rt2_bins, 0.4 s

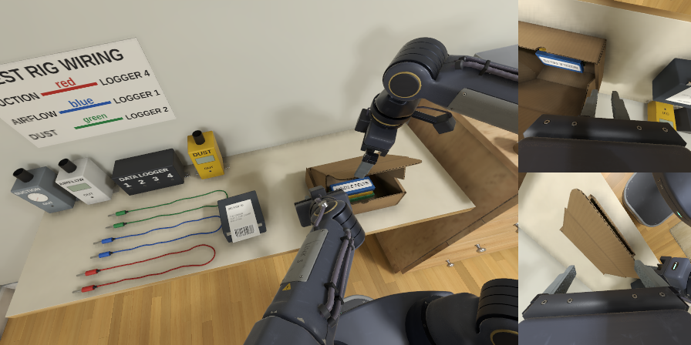R 439 -94 248, 13 -1 -99, -74 67 -11, 110. L 424 31 137, 64 -20 -75, 12 98 -16, 25. Base. Camera 160 212 692, 58 -11 -81, -31 -94 -10

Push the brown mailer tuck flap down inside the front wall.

0 128 128 128 128 128 128 0 188 129 113 99 158 121 197 128 128 128
